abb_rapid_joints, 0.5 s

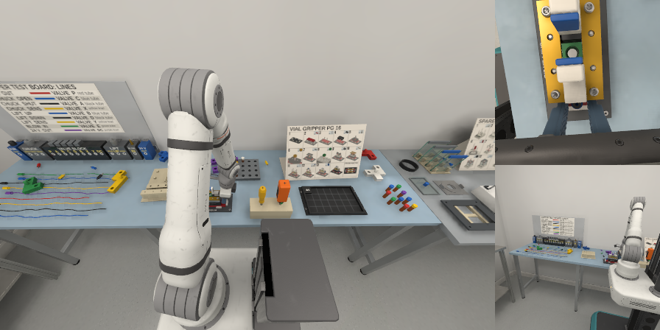R joints 100 30 132 29 22 -127, 37 -376 43, 18 0 -98, 1 -100 0, 25. Torso joints 525. Base. Head -90 46. Camera -77 69 738, 0 -70 -72, -100 0 0
MoveAbsJ [99.5,29.8,132.3,28.6,22.0,-127.0], vmax, fine, tool0;
g_MoveTo 25.5;
Set_torso [524.9];
Set_base [0.0,0.0,0.0];
Set_head [-90.0,45.9];

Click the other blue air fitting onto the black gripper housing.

MoveAbsJ [103.2,21.4,131.2,20.0,31.2,-121.2], vmax, fine, tool0;
g_MoveTo 59.5;
Set_head [-89.9,45.9];
